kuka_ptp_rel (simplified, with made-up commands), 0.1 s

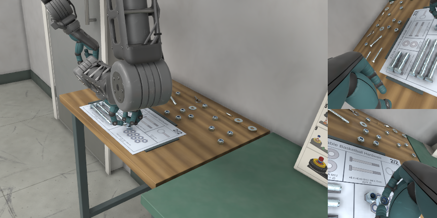R joints -3 25 -81 103 -34 -93 113, 174 -56 22, 0 0 -100, 88 -48 0, 7, tips 18 31 106, 18 61 108, 6 45 63, -10 43 56. L joints -11 83 -63 137 -17 -37 69, 182 246 129, -8 5 -100, -84 54 9, 4, tips 15 -33 124, 16 -61 126, 6 -44 74, -10 -40 66. Torso joints 531. Base. Camera -296 -847 568, 55 70 -46, 80 -59 5

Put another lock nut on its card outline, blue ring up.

R: PTP_REL {A1 -0.16, A2 -0.06, A3 0.06, A4 -1.05, A5 -0.14, A6 0.85, A7 0.54}
R: GRIP(0.0)
